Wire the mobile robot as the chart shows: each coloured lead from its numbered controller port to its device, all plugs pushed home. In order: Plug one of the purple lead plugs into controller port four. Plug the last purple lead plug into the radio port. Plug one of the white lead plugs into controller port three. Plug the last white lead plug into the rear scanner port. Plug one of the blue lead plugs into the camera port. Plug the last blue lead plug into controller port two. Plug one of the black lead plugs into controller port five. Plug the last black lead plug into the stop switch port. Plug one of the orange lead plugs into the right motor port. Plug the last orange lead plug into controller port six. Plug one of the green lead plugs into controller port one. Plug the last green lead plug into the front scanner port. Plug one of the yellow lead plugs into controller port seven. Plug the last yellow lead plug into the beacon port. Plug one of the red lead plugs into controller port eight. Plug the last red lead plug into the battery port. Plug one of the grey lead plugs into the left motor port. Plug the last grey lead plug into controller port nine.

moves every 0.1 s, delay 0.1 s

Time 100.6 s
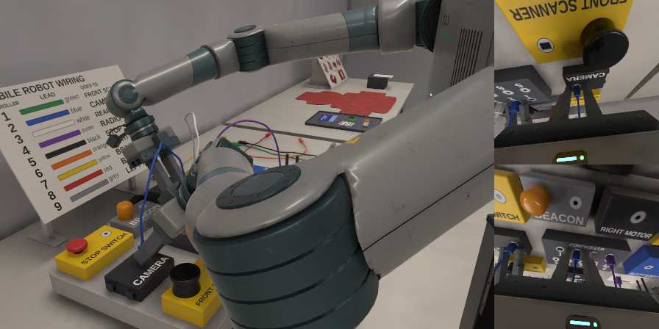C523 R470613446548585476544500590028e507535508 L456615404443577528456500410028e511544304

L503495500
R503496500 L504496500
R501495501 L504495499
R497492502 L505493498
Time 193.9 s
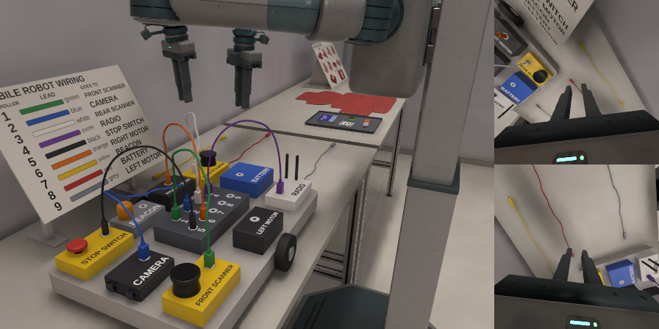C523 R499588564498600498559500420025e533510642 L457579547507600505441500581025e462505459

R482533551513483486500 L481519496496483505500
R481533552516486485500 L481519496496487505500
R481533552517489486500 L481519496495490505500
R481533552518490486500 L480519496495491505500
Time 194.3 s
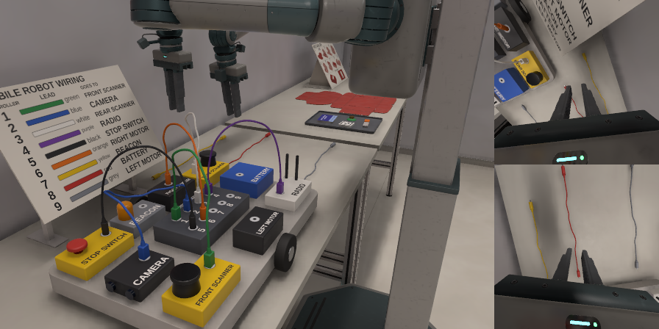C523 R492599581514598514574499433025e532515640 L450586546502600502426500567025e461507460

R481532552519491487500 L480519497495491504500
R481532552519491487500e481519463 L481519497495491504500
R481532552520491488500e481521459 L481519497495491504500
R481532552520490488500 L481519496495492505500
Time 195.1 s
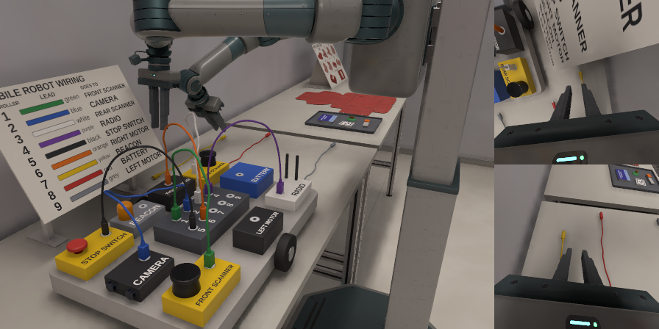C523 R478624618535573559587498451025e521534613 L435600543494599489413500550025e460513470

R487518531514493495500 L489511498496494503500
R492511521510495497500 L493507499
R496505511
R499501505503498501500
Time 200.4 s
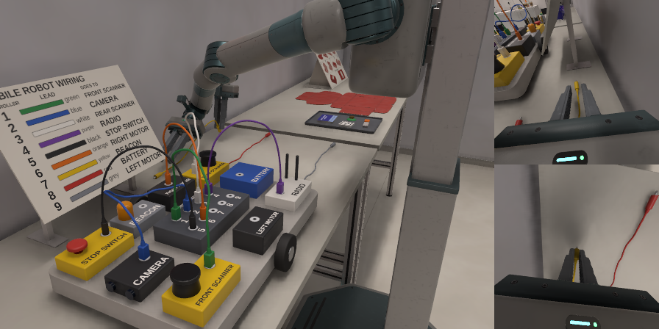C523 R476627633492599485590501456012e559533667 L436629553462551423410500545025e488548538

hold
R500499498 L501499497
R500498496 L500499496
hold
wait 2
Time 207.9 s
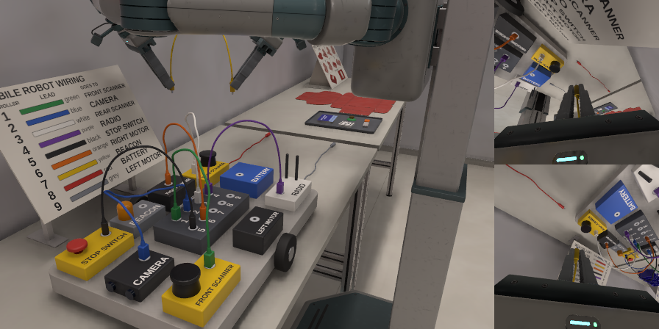C523 R494563523439579492511499401012e526507609 L450563525545586525452500588012e462508431

B474554485
B473558483
R501499500 B472561483
B470564482
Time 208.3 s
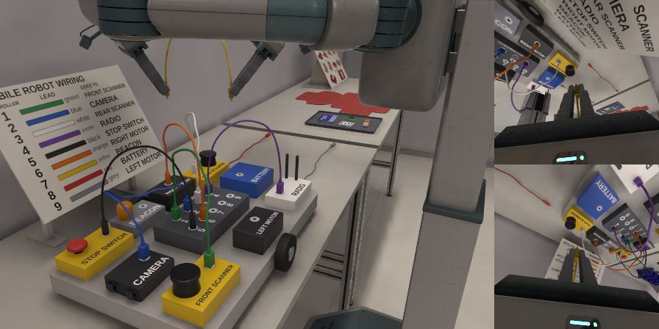C523 R494563503439579495506499400012e529507586 L450563506546586523456500590012e457508412

B469565482
B469565482
B470564483
B471562483
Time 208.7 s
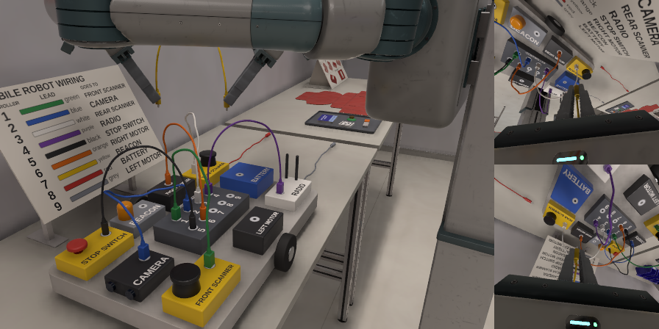C523 R492563481439579498502499400012e531507567 L448563487548585521460500592012e452508395

B473559484
B475554485
B477549486
B480542488
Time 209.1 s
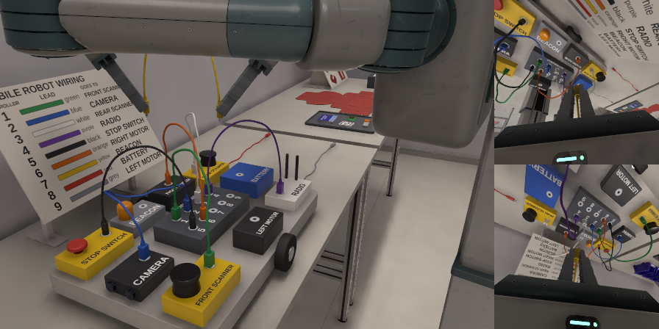C523 R488563457439579502496499400012e533507539 L445563465549585519465500594012e443508372

B483535490
B487528493
B491520495
B495512497
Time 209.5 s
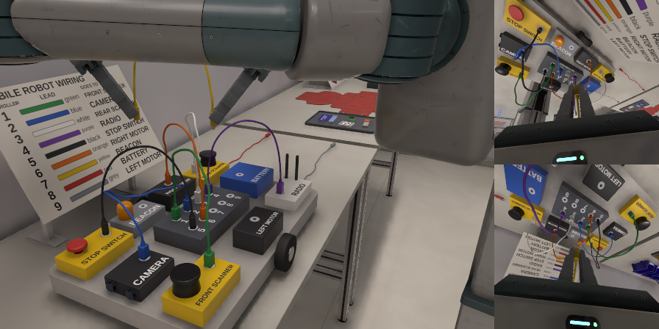C523 R487563445439579503494499400012e533507527 L443563454549585517467500595012e440508362

hold
hold
hold
hold
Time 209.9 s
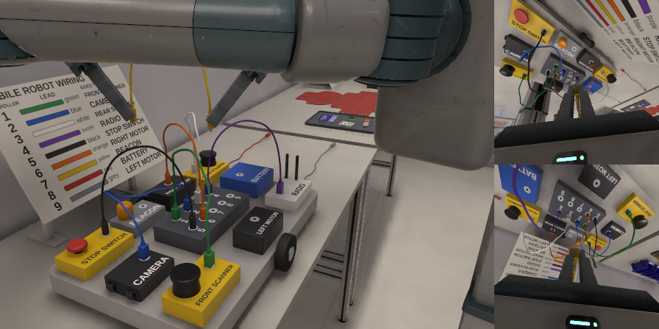C523 R486563444439579503493499400012e533507526 L443563453549586517468500595012e439508362

hold
hold
hold
hold
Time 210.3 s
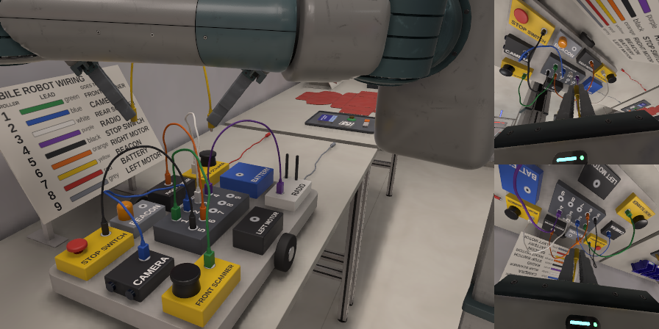C523 R486563443439579503494499400012e533507525 L443563453549585517468500595012e439508361

hold
hold
hold
hold
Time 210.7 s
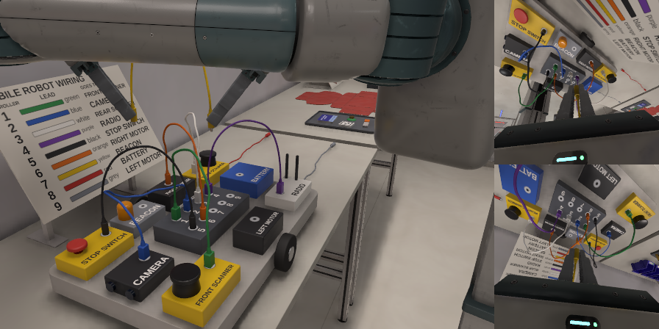C523 R486563444439579503494499400012e533507526 L443563453549586517468500595012e439508361

R502504500 L502504500
R502510501 L502511501
R501523501 L501524501
R501534501500500501500 L501537502
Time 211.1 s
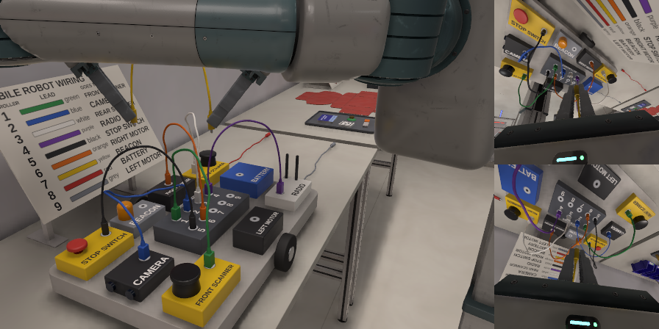C523 R486565444439579503494499400012e533510526 L443565453549585517468500595012e439510361

R500546501e501524502 L500549502e499523506
R500553501501500501500e502539500 L500557502e499526507
R501555502501500501500e503543500 L500559502e501527509
R502555501e505547500 L501559502500500501500e501529510
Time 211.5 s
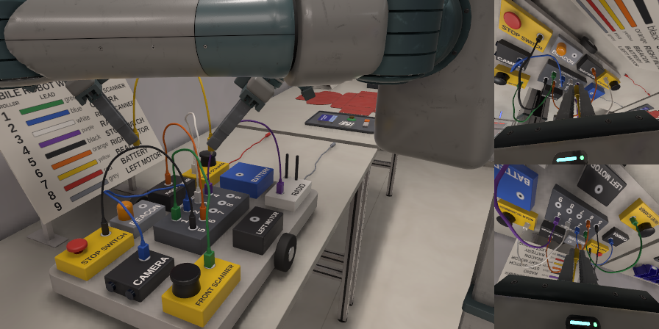C523 R485580444438578504493500400012e533522525 L442582454549585517468500595012e439518363

R502550501e506539500 L501554501e501527509
R502545501e506534499 L501549500e502525509
R502539501e506529499 L501541500e503521507
R502532500e505523499 L501534500e503518507
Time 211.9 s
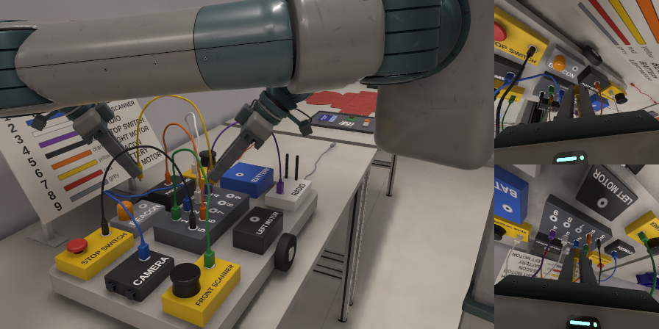C523 R485596445438578504493500400012e534532525 L442598454549585516468500595012e439524364

R502523500 L502524500
R502515500 L502516500
L502508500
R501503500
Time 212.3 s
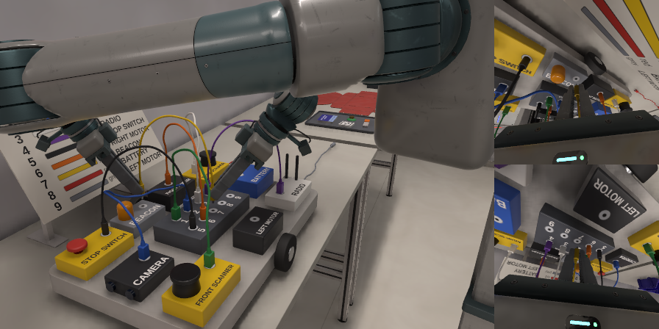C523 R485605445438578504493500400012e535538525 L442608454549586517468500595012e440529366

L501500500
hold
hold
hold
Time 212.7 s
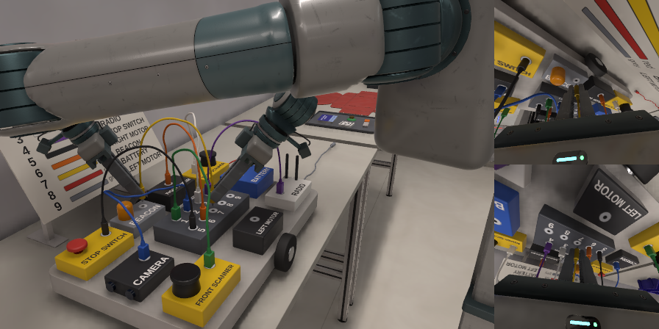C523 R485606445438578504493500400012e535539525 L442609454549586517468500595012e440530366

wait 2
R502500500500501501500 L502500500
R502502500 L502503501
R502505501 L502506501
R502507501501500501500 L501507501
R502508501 L501507500
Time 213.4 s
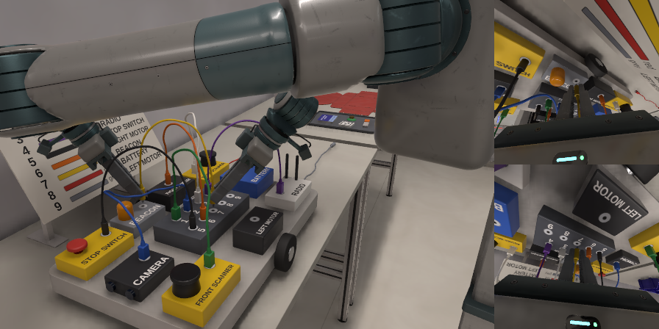C523 R485607444437578504493500400012e536540524 L442611454549586516468500595012e440530366

R502508500 L501507500
R502507500 L502506500
R502505500 L502505500
hold
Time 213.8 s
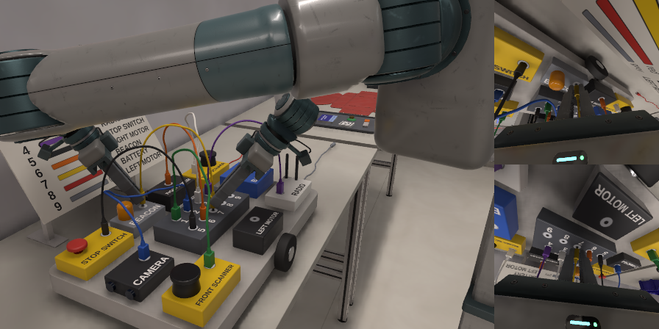C523 R485610445436577505493501400012e536543524 L442613454549586517468500595012e440532367

hold
R502502500
hold
hold
R502504500 L502505500
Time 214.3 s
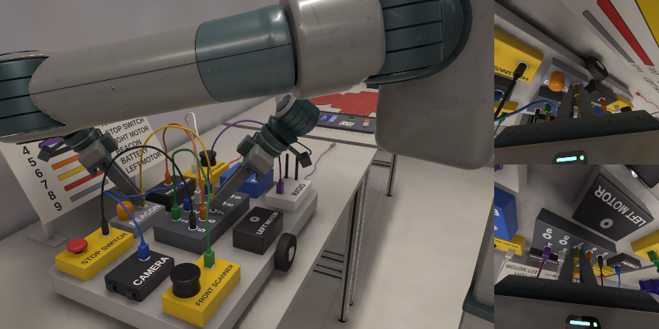C523 R485610445436577505493501400012e536543524 L442613454549586517468500595012e440532367

R502507500 L502507500
R502510500e501503500 L502510500
R502511500 L502512500
R502511500
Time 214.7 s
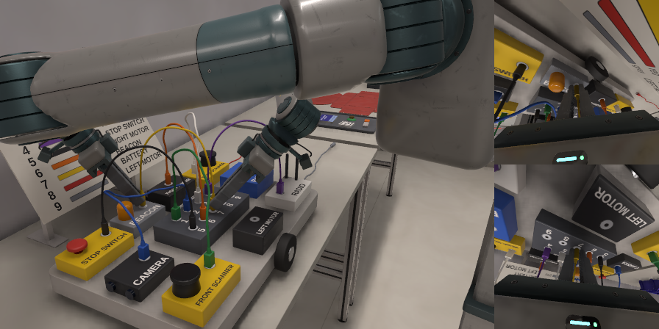C523 R486611445435576505492501400012e536544524 L442614454549585517468500595012e440533367

hold
hold
R502502500500500499500 L502503500500500500500
R502499500500500500513 L502499500500500500513
R502498500 L502498500
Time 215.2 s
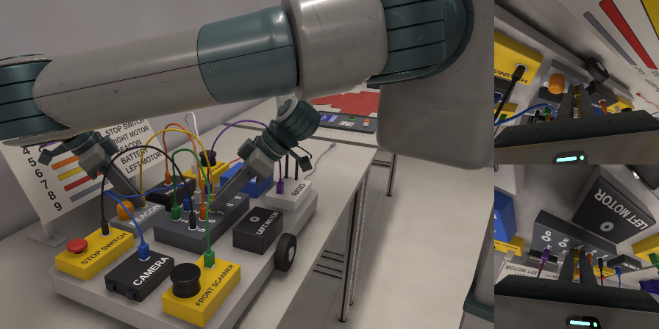C523 R485612445435576506492501400012e536544523 L442615454550585517468500595012e441534367

hold
hold
hold
R504496500 L500495499
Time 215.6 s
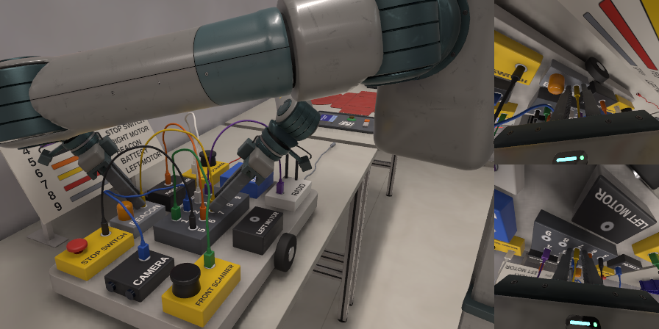C523 R485612445435576505492501400025e536544523 L442615454550585517468500595025e441534367

R506493500 L497492499
R511485499 L493484498e498492504
R516477499 L490475497e498487501
R519467498500500498500e495479502 L488463495499500502500e497479500
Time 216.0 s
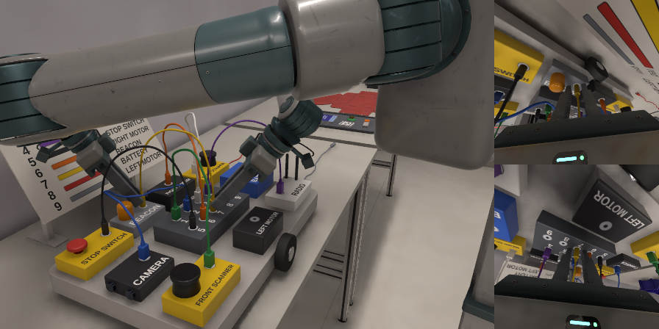C523 R487610445435576505493501400025e536543524 L441613454550585517468500595025e440532367

R520458498500501495500e493471502 L488454495498500505500e496473496
R518449498500501491500e491459503 L489444495497501509500e495465497
R516443499499500487500e492450503 L491439496496500512500e498460497
R513438500499500484500 L493434497495500515500
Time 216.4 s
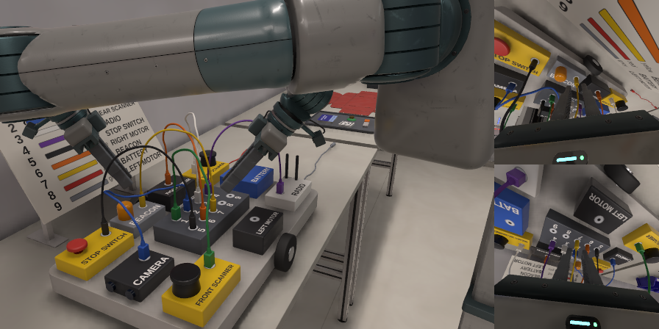C523 R493597444439579505492501400025e534535524 L436599452546588516468500595025e439524365

R512436500499500483500 L494433498494500516500
R511439499499500484500 L494436497494500516500
R511445498499500485500 L495443498495500514500e502462504
R508458498499500488500 L497456498496500510500
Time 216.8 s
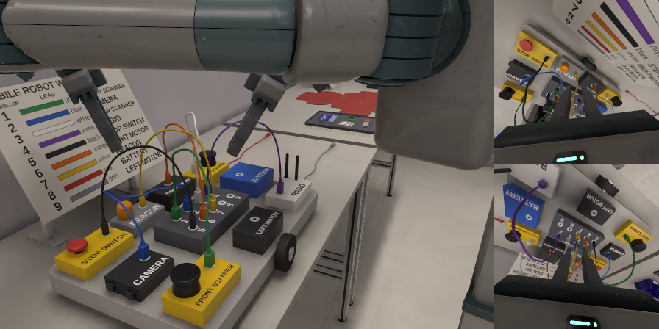C523 R497574444456590505492501400025e532513525 L433575451527596509468500595025e439506363

R506471499499500492500 L498470499498500507500
R504485500 L500484499
hold
L502497500
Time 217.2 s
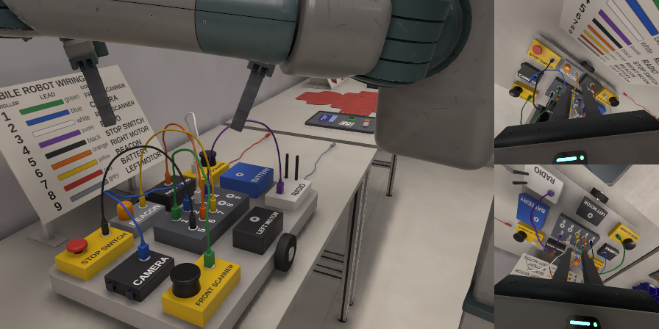C523 R499565444464593504493501400025e532508525 L432565451520598507468499595025e440501363

hold
hold
R502499500 B500498500
B501493502
B502484504
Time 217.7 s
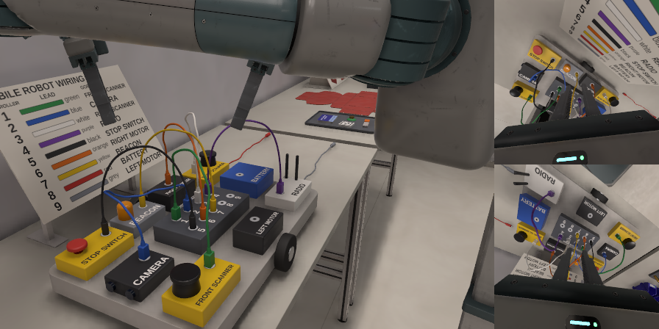C523 R499565444464593504492501400025e532507525 L432565451520598507468499595025e440500364

B503475506
B504467507
B505459509
R502499501 B506452511
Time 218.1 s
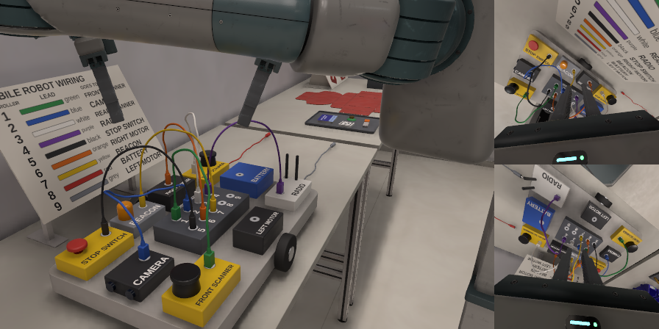C523 R504565452464593503494501400025e537507536 L437565458519598508466499594025e448500372

B507446513
B508441514
B508436515
B509433516
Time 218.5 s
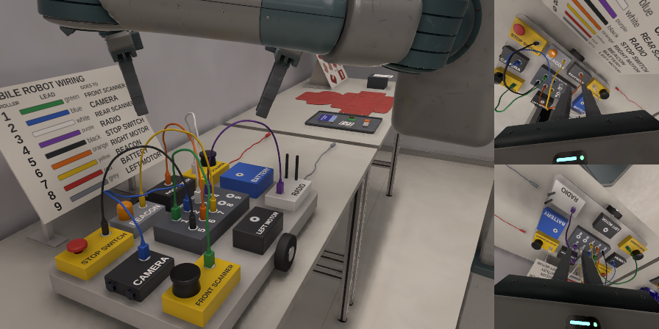C523 R514565468464593502498501400025e544507554 L448565472519598508463499593025e462500387

B509430516
B509428517
B509427517
B510428517
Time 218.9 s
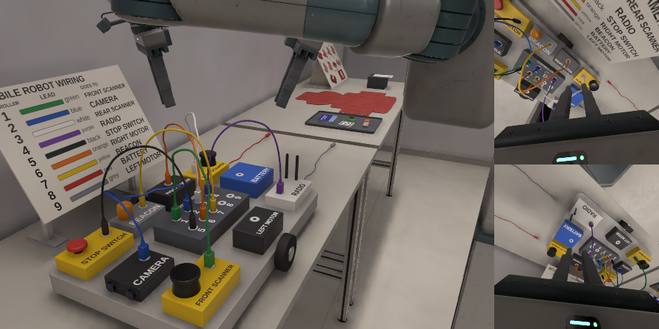C523 R527565490464593500503501400025e552507578 L460565490519598509458500591025e479500407

L501499500 B509430516
B509432516
B508436515
B508440514
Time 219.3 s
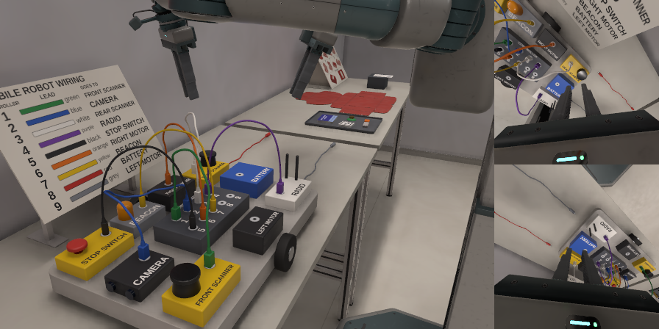C523 R537565513464593498508501400025e559507600 L471565509518598510454500589025e493501426

B507446513
B506452512
B505459510
B504467507
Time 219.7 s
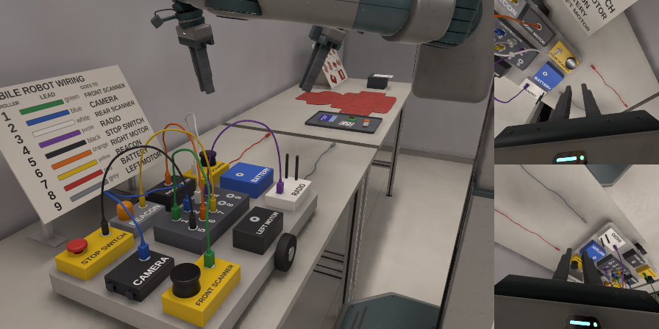C523 R545565530464593497512501401025e563507617 L479565524518598510451500587025e503501440

B503475506
B502483504
B501491502
hold
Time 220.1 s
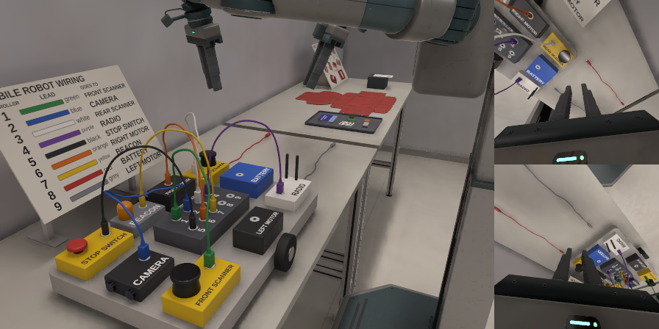C523 R548565537464593496513501401025e564507623 L482565531518598511449500586025e507500446

hold
hold
hold
L502498502499500500500
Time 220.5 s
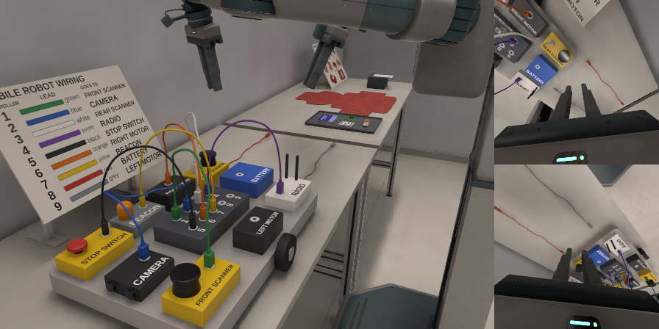C523 R548565536464593496513501401025e564507623 L481565530518598511449499586025e507500446

hold
L502499501
hold
hold
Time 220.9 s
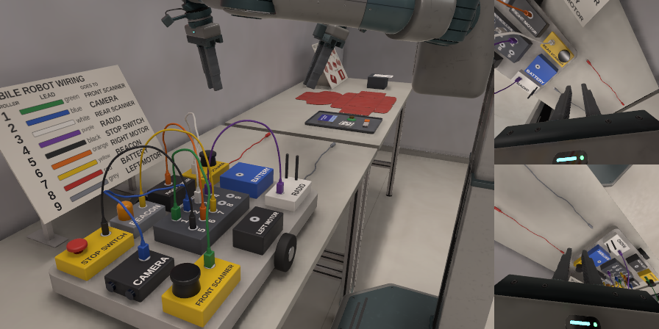C523 R548565537464593496513501401025e564507623 L482565531518598510449500586025e507500447

hold
hold
hold
R501501506500499499500 L502501502499499501500
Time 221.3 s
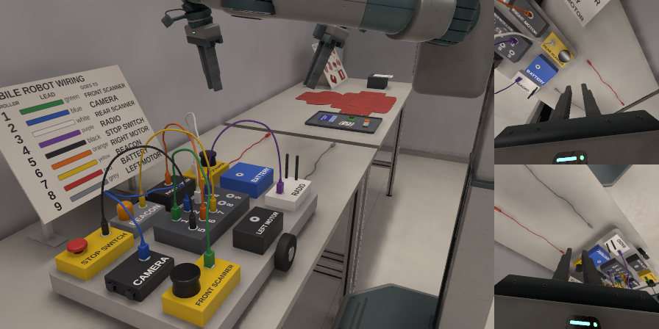C523 R548565537464593496513501401025e564507623 L482565530518598510449500586025e507500447

R500504512500497499500 L502504503498498503500
R497509525500494497500 L502511507496497506500
R495514537501491495500 L502516511495495509500
R493519550501488493500 L502522515493493512500
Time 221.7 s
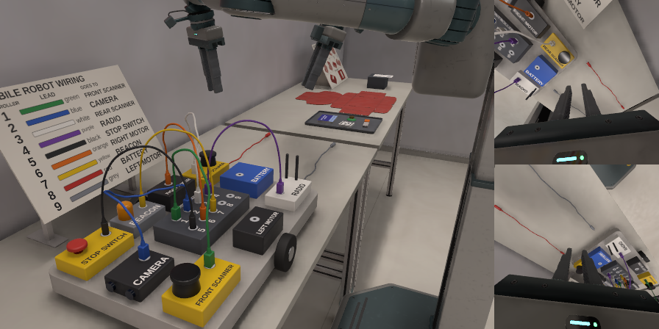C523 R547567542467594495517501402025e566509627 L482567531514599508447500585025e507500447

R492522558502486493500 L502526516491492514500
R491523561502485492500 L502528517490491515500
R491524562503484492500 L503529517489491515500
R490524563503484492500 L503529517489491514500e494502543
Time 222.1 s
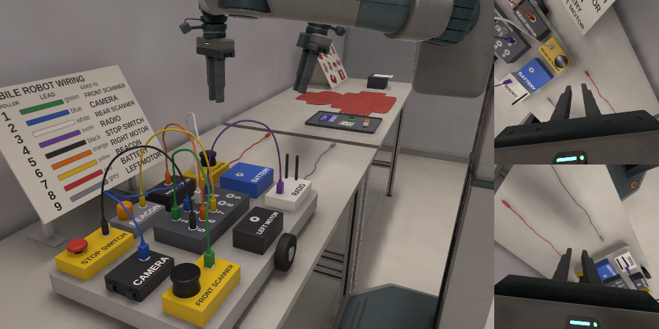C523 R544574561476597492533501406025e577515646 L482576537498600498439500580025e505501454

R490525562503484493500 L502529516489491514500e495503547
R490525563504485493500 L502529516488491513500e496506552
R491525562504485493500 L502529517488491513500e498509554
R491526562505485493500 L502530517488491513500
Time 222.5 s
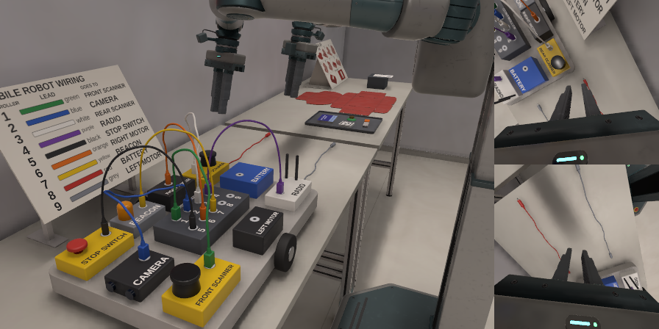C523 R539584584488599493552500414025e592519661 L482588543482597481430501571025e503502473

R490527561505485493500 L502532516488492513500
R490529560506485494500 L502535515487492512500
R490530559506485494500 L502536515487492512500
R491531559506485494500 L502537516487492511500
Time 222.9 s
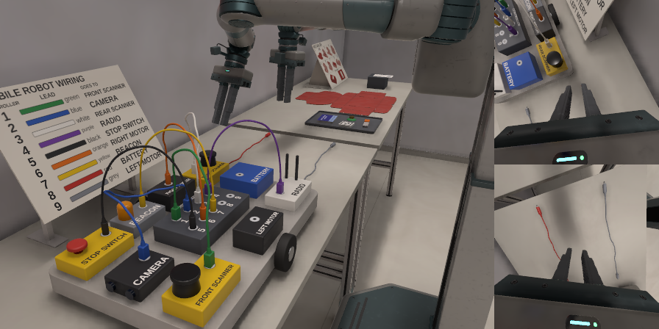C523 R535594605497600497566500425025e598523666 L482600549472589465423501564025e504509492

R491532559506485495500 L502537516487492511500
R490532559506485495500 L501538515487492511500
R490532558507485496500e502507500 L502538515487492510500e524540562
R490531558507486495500 L501538515487492510500e530544562
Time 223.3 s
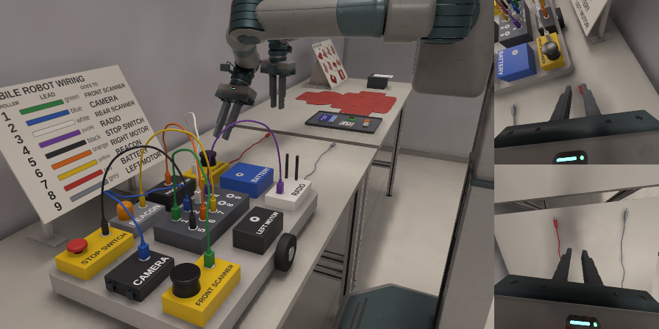C523 R532604622503600502577499436025e600525668 L483611553467580451418501557025e508517507

R491530557507486496500 L501537515487492510500e536548561
R491528553507487497500 L501535514487493509500e542550558
R492525547507488497500 L502530512488494508500
R494518535506491498500 L502523509491495506500
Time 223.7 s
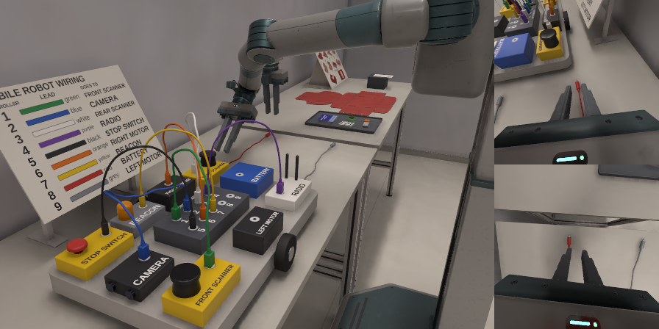C523 R528615643508599511587499451025e600528667 L483625559465566434412501548025e522536532

R496512523504493499500 L502515505494497504500
R498506511
hold
L500500498
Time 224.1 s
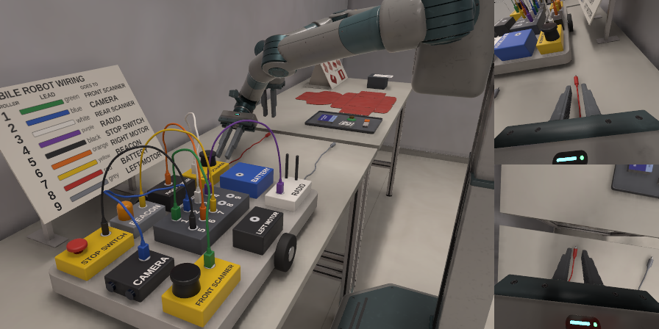C523 R527619650508599515590499456025e600530667 L483629561465561429411500545025e529543539

hold
hold
hold
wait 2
R500498498 L501498497
